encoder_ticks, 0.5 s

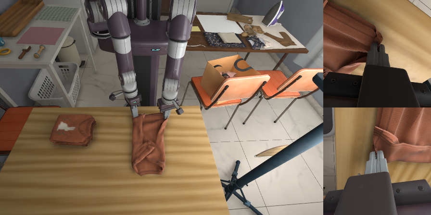R joints -26 23 75 75 1 -8 -89, 368 -40 809, 24 11 -96, 88 40 26, 3. L joints -12 26 68 70 0 15 -150, 389 122 821, 1 0 -100, -32 95 -1, 3. Torso joints 778. Base. Camera 900 8 1528, -62 11 -78, 7 99 8
1754,2309,2906,2896,2054,1953,1032,3,1917,2348,2822,2846,2049,2217,341,3,778,0,0,2048

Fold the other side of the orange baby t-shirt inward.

1752,2332,2907,2895,2063,1919,1035,2,1917,2355,2823,2843,2051,2212,328,1,777,0,0,2048
